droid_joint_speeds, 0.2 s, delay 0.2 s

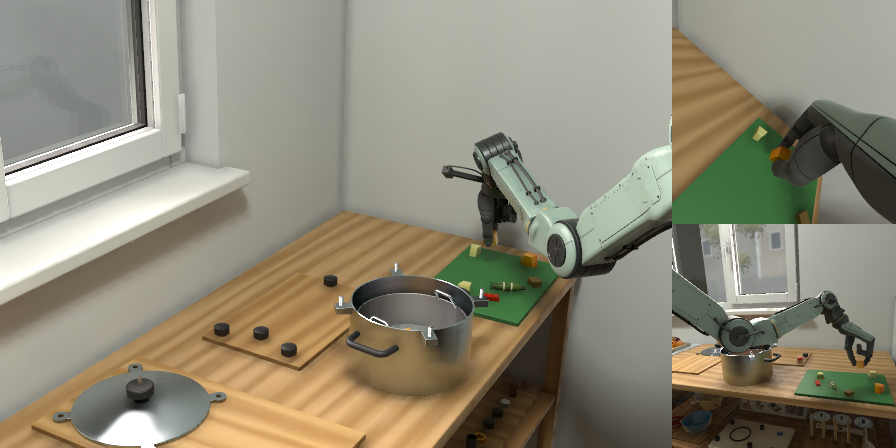R joints 25 40 67 -24 -78 39, 720 -371 869, 1 -2 -100, 42 -91 2, 7, tips 19 37 148, 21 74 150, 8 53 79, -13 49 71. Torso joints 604. Base. Camera -448 1210 1662, 67 -64 -37, -68 -73 2

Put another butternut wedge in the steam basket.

[-0.28, -0.38, 0.94, -0.07, -0.49, -0.24, 1.00, 0.000, 0.000, 0.000, 0.000, 0.000, 0.000, 0.000, 0.000, 0.000, 0.000, 0.000, 0.000, 0.000, 0.000, 0.000, 0.00]
